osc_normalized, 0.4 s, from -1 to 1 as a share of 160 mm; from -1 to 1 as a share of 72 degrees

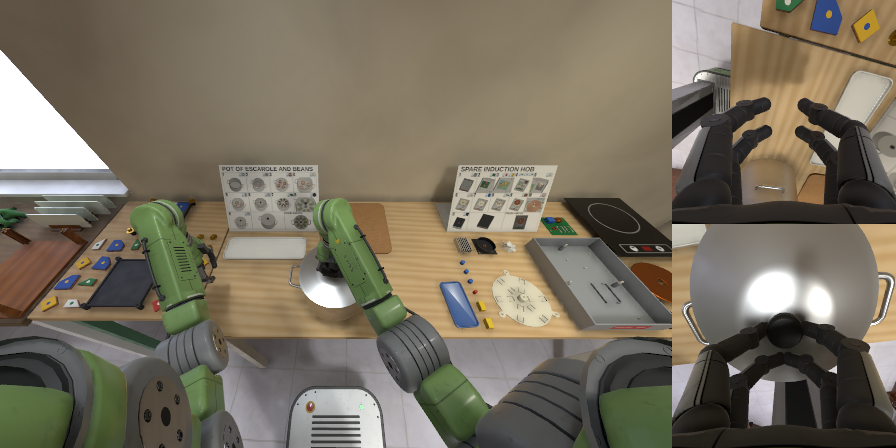R 462 7 188, 0 0 -100, -11 -99 0, 32, tips 19 -23 146, 18 25 146, -18 5 140, -18 -5 140. L 453 407 190, 0 0 -100, 98 21 0, 29, tips 19 22 146, 18 -23 146, -18 -22 146, -18 22 146. Base. Head 0 49. Camera 112 2 823, 65 0 -76, 0 -100 0

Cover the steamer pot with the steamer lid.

[0.000, 0.000, -0.002, 0.000, 0.000, 0.000, 0.36, 0.000, -0.144, 0.043, -0.003, 0.199, 0.071, 0.000, 0.116, 0.052, 0.000, -0.119, 0.051, 0.000, 0.000, 0.000, 0.000, 0.000, 0.000, 0.54, 0.000, 0.000, 0.000, 0.000, 0.000, 0.000, 0.000, 0.000, 0.000, 0.000, 0.000, 0.000, 0.000, 0.000, 0.000, 0.000, 0.000]
